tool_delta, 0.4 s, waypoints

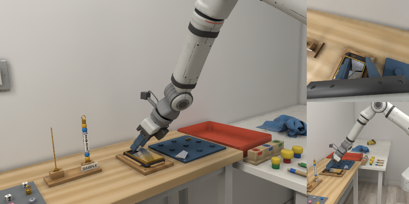R -63 278 826, -58 74 33, 50 1 87, 39. Camera 320, -1 17 99, 100 5 0

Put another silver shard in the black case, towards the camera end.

R503501488499498500505
